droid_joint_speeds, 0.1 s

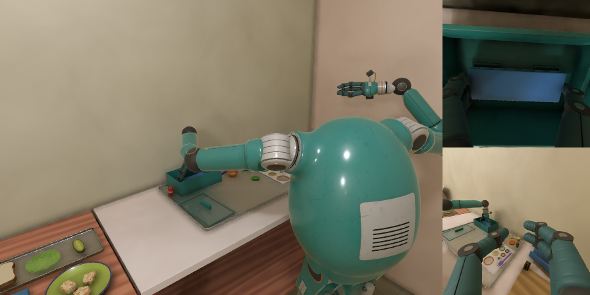R joints 21 66 32 129 109 -55 70, 389 -237 428, 60 80 -9, 79 -57 22, 24, tips 0 -21 145, 12 20 147, -12 20 147. L joints 57 60 -36 63 -110 92 -60, 544 458 39, 4 0 -100, 38 -93 2, 126, tips 0 83 141, 12 -80 143, -12 -80 143. Torso joints 484. Base. Camera -787 591 689, 92 -20 -35, -23 -97 -6

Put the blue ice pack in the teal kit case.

[0.00, 0.00, 0.01, 0.00, 0.00, 0.00, 0.00, 0.81, 0.000, 0.000, 0.000, 0.000, 0.000, 0.000, 0.000, 0.000, 0.000, -0.02, -0.01, -0.01, -0.01, -0.01, -0.04, 0.00, 0.00, 0.000, 0.000, 0.000, 0.000, 0.000, 0.000, 0.000, 0.000, 0.000, 0.000, 0.000, 0.000, 0.00]
